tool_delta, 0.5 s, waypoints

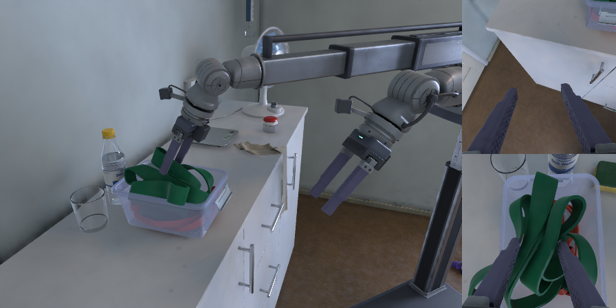R -148 363 710, -45 89 8, 38 11 92, 52. L 163 340 518, -59 79 -15, -8 13 99, 60. Camera 529, -1 43 90, 100 2 0

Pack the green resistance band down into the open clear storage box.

R508510482497518502507 L500500500500501500499
